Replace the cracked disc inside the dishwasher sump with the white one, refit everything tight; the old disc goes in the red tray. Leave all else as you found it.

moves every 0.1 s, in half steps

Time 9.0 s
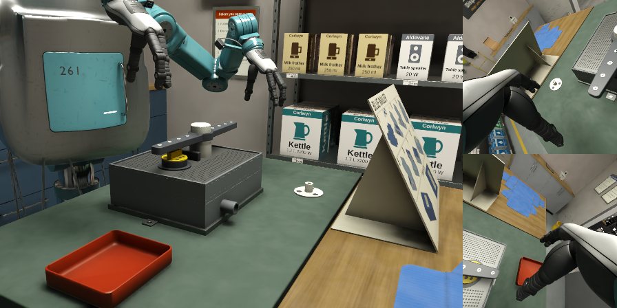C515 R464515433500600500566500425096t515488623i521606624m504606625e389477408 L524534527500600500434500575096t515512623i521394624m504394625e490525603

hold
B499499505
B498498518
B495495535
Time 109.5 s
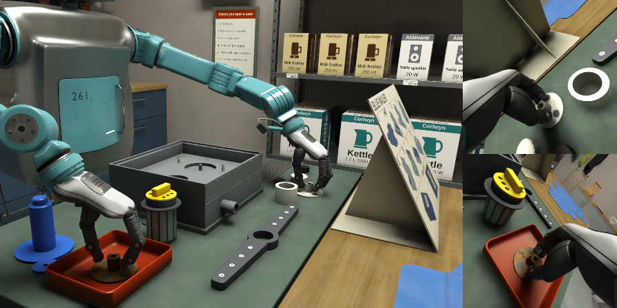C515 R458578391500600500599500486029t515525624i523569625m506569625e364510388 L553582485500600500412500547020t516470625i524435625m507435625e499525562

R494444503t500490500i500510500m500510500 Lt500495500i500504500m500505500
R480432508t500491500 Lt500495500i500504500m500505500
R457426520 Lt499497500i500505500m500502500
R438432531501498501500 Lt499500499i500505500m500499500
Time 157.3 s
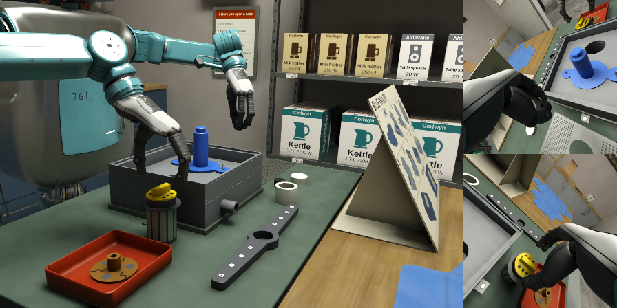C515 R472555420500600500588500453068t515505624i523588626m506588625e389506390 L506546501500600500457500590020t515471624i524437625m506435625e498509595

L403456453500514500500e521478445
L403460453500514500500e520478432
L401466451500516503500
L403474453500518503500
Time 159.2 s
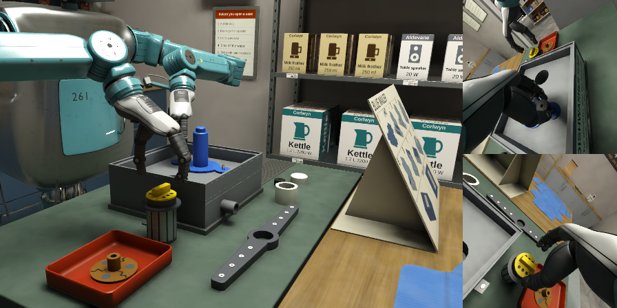C515 R472555420500600500588500453068t515505624i523588626m506588625e389506390 L472559485500600500479500598020t515471624i524437625m506435625e501518574

L499506501
L500508500
L500508500
L500508500
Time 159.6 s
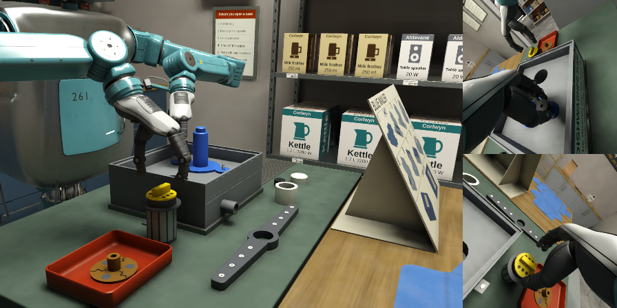C515 R472555420500600500588500453068t515505624i523588626m506588625e389506390 L471561485500600500479500598020t515471624i524437625m506435625e501519574

L500508500
L500508500
L500510500
L500510500
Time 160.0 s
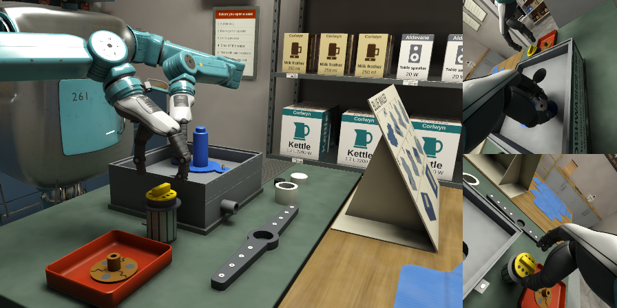C515 R472555420500600500588500453068t515505624i523588626m506588625e389506390 L471563485500600500479500598020t515471624i524437625m506435625e500520574

L500506500
hold
hold
L500502500500538500500
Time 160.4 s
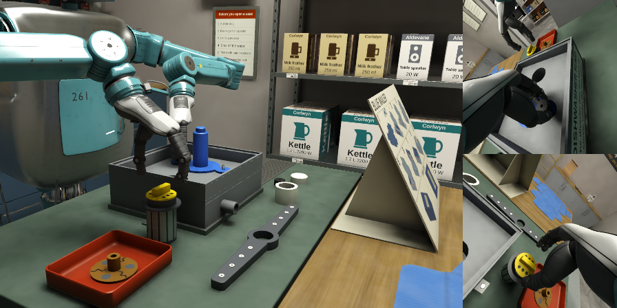C515 R472555420500600500588500453068t515505624i523588626m506588625e389506390 L471563485500600500482500598020t515472624i524437625m506435625e500520574

L500504500501578501500
L500502500501596501500
L501500499499592501500t501491498i499504499m500505499
L501498499497560500500t500497500i500501500m500502500
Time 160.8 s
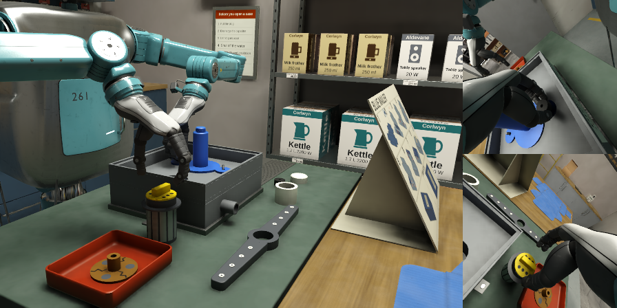C515 R472555420500600500588500453068t515505624i523588626m506588625e389506390 L471563485500600500542500591021t516472624i524437625m506436625e501516576

L503494497499524501500t499500500i500499500m500499500
Lt499501500i500499500m500498500
Li500498500m500497500
L494494491t500502500i500498500m500497500
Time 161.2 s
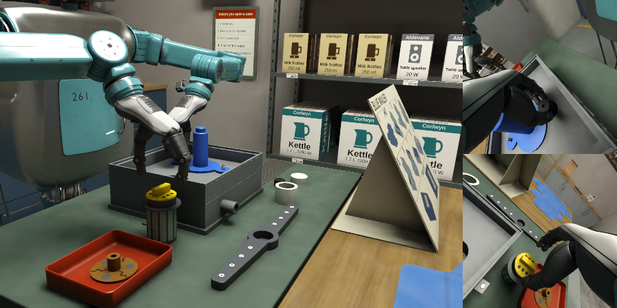C515 R472555420500600500588500453068t515505624i523588626m506588625e389506390 L472562485500600500547500589025t516474624i524435625m506433625e501515575

L490490484t500505500i500493500m500494500
L492492486t500505499i500493500
Lt500502499m500496500
hold
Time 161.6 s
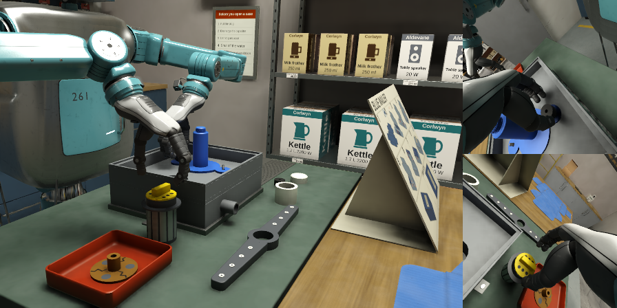C515 R472555420500600500588500453068t515505624i523588626m506588625e389506390 L470561483500600500547500589041t515484624i524428625m506427625e502515572

Lt500497500
Lt500496500
L504500493
L511502483t500495499
L511502475t500494499
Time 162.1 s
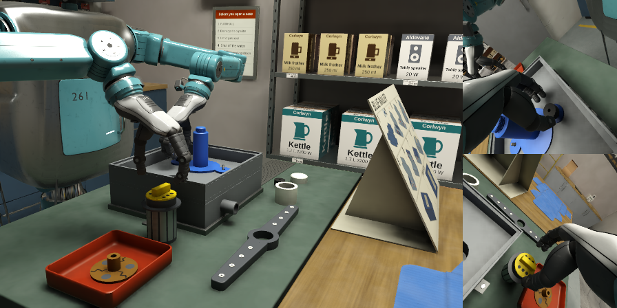C515 R472555420500600500588500453068t515505624i523588626m506588625e389506390 L472561481500600500546500589042t515485624i524428625m506427625e502515571

L503502469t499493499
L489500472t500491499
L477500477t502491500
R497500500 L469500489t504491500e500494483
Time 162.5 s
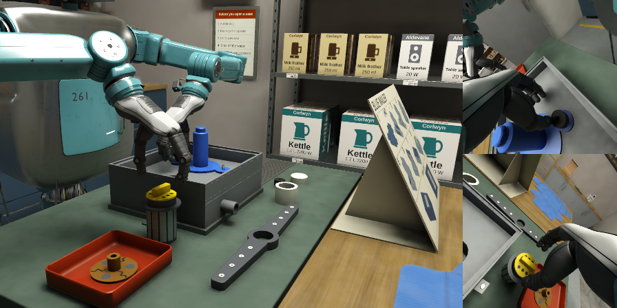C515 R472555420500600500588500453068t515505624i523588626m506588625e389506390 L471561476500600500547500588038t511480624i524428625m506427625e502515566

L466502503t506494500
L470502518500500500500t507497500
L481504530t507502501
L497502531t504504501
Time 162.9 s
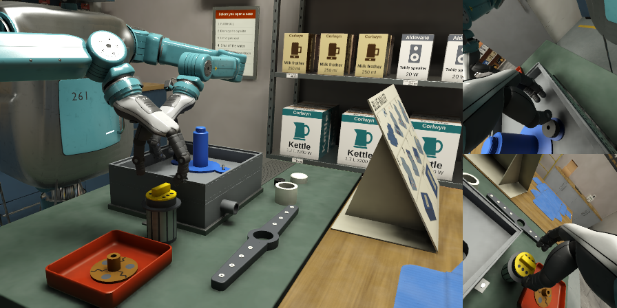C515 R471555420500600500588500453068t515505624i523588626m506588625e388506390 L465561479500600500547500588028t517470623i524428625m506427625e502514567

L510504530t502507501
L523504523t500510501
L531504511t497511501
L534502497t495510501
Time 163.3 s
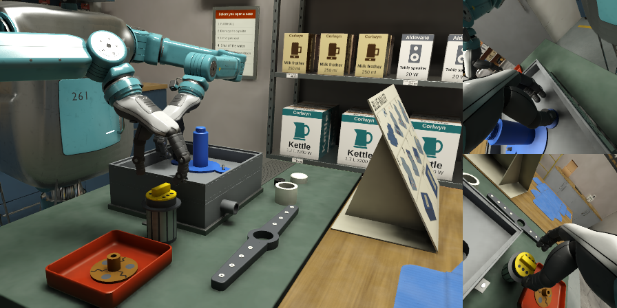C515 R471555420500600500589500453068t515505624i523588626m506588625e388506390 L469561483500600500547500588037t522479624i524428625m506427625e502514572

L533502485t493508501
L520502475t492503501
L506502469t493498500
L490500470t496496500
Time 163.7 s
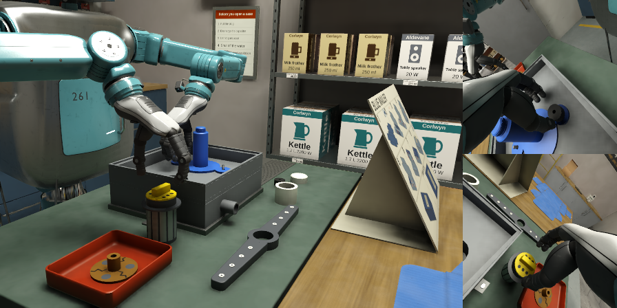C515 R472555420500600500588500453068t515505624i523588626m506588625e388506390 L472562478500600500547500588045t512487625i524428625m506427625e502515569

L480500477t498493499
L472500489t501492499
L466500503t504492500
L470500515t507494500
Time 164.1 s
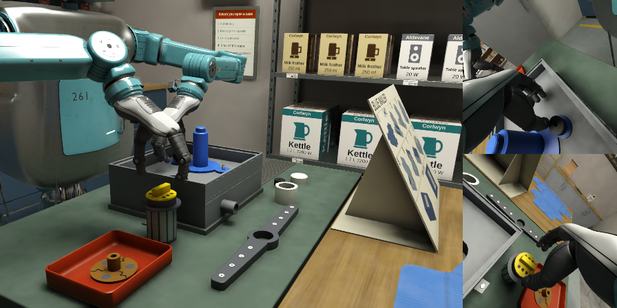C515 R472555420500600500588500453068t515505624i523588626m506588625e388506390 L467562476501600500547500588035t504478623i524428625m506427625e502515565

L477502528t511497501
L490502535t514502501
L507502535t511508502
L521504527t507511502
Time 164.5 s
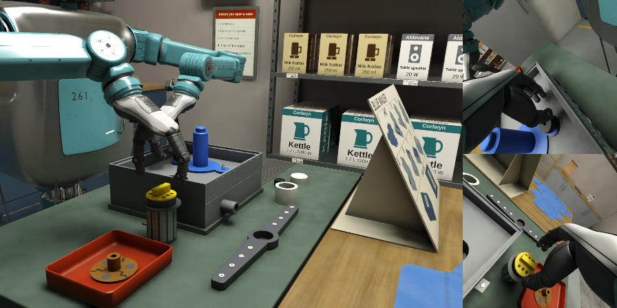C515 R471555420500600500589500453068t515505624i523588626m506588625e388506390 L466561482500600500547500588029t521472623i524428625m506427625e502515569

L531504514t502513502e501492521
L530502504t497511501
L520502500t494508501
Lt493504501
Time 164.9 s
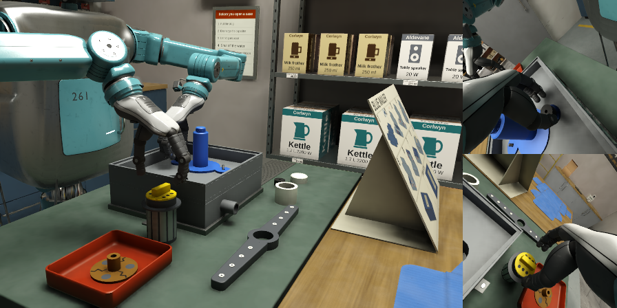C515 R472555420500600500588500453068t515505624i523588626m506588625e388506390 L470562483500600500547500588042t520484625i524428625m506427625e502514572

Lt494501500
Lt496497500
Lt498495499
Lt499494499
L503500497
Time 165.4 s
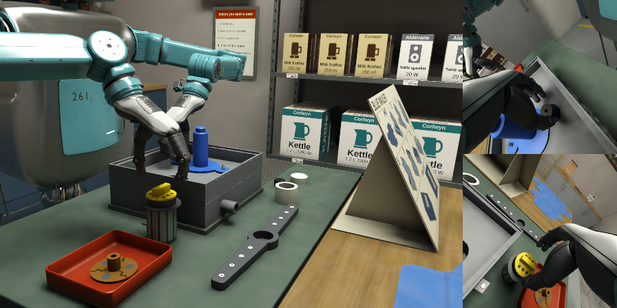C515 R472555420500600500588500453068t515505624i523588626m506588625e388506390 L470562483500600500547500588041t515483625i524428625m506427625e502514572

L509498489t499494499
L513498479
L507498470t499493499
L496498467
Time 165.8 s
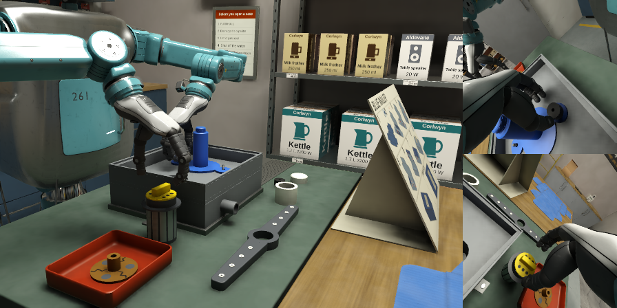C515 R472555420500600500588500453068t515505624i523588626m506588625e388506390 L473562479500600500547500588040t513483624i524428625m506427625e502514570

L482498473t501492499
L472500483t503493500
L466502497
L467502510t506497500
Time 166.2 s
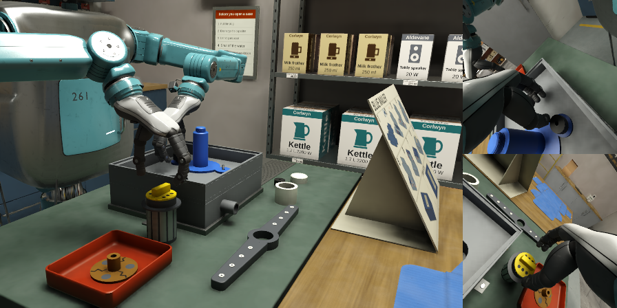C515 R472555420500600500588500453068t515505624i523588626m506588625e388506390 L468562476500600500547500588031t510474623i524428625m506427625e502515565

L474502523t508500501
L486502531t507504501
L501502530t504506501
L515504527t502509501
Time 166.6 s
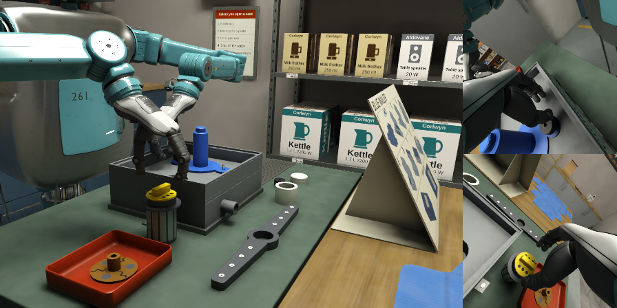C515 R471555420500600500588500453068t515505624i523588626m506588625e388506390 L465561481500600500547500588029t520471623i524428625m506427625e502515569

L527504519t499511502
L531504509t496511501
L525502500t494509501
Lt493506500
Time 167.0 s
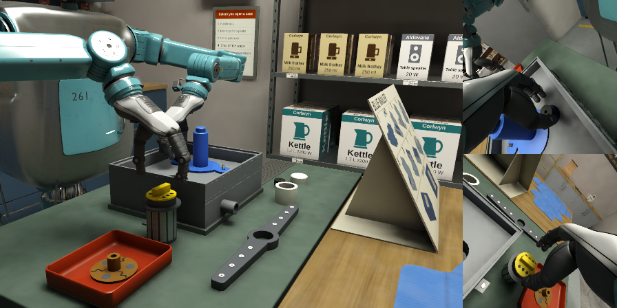C515 R472555420500600500588500453068t515505624i523588626m506588625e388506390 L470562483500600500547500589041t518484625i524428625m506427625e502515572

L504500499t494501500
Lt496499500
Lt498498500
Lt500496500
Lt501495500
L503500494
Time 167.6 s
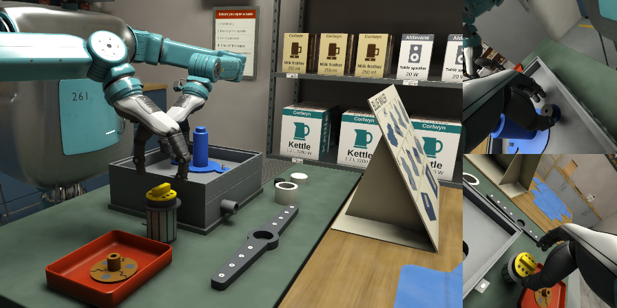C515 R472555420500600500588500453068t515505624i523588626m506588625e388506390 L470562483500600500547500588041t514483625i524428625m506427625e502515573

L510500487t501495499
L513500479t501494499
L507500473t500493499
L496500473t500493499e502494473
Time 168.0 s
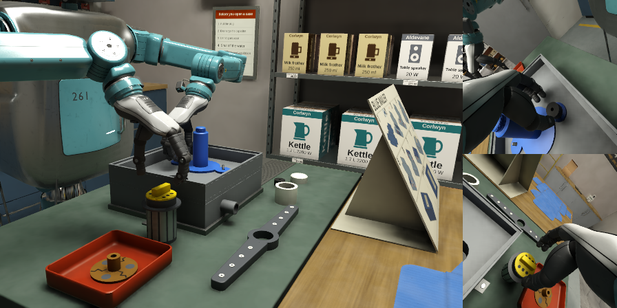C515 R472555420500600500588500453068t515505624i523588626m506588625e388506390 L473562480500600500547500588041t515483625i524428625m506427625e502515570

L486500474t501492499
L477500480
L472500489t504493499
L476496498t505496500
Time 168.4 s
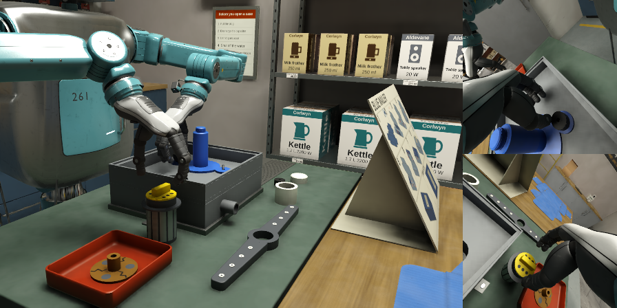C515 R472555420500600500588500453068t515505624i523588626m506588625e388506390 L469562475500600500547500588033t512476623i524428625m506427625e502514565

L486486503
L500482514t505501501
L513486533t501503501
L518498544t499504501
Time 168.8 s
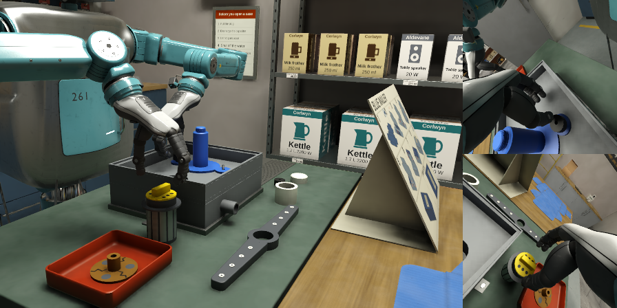C515 R472555420500600500588500453068t515505624i523588626m506588625e388506390 L469559479500600500547500588033t517476624i524428625m506427625e502513568

L518508544
L514516531
L507522516t499501500
L501522504500480500500
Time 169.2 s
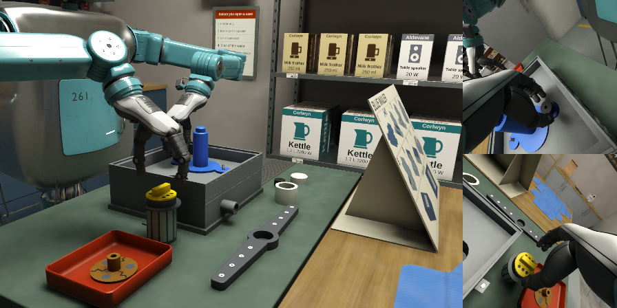C515 R472555420500600500588500453068t515505624i523588626m506588625e388506390 L472562485500600500547500588036t516479625i524428625m506427625e502514575

L500514500501446499500
L500504500501418499500
L500500500500406500500
L500498497499420501500t500494500i499506500m500504500
